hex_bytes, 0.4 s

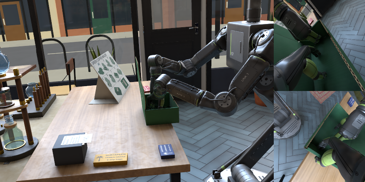R 92 504 1448, -4 91 42, 5 42 -91, 28, tips 15 31 124, 24 73 125, 6 75 124, -10 41 63, -22 39 57. L 65 532 1306, -14 99 -1, 17 2 -99, 67, tips 15 -7 124, 24 -89 125, 7 -89 125, -10 -40 65, -21 -40 58. Base. Camera 1329, -2 29 96, 100 7 0

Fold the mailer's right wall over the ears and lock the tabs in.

7FC7B08058AE8017FBD577FD7E180680080080080080080080080080080080080080080080080080080049A800800800800800800800800800800800800800800800800800800
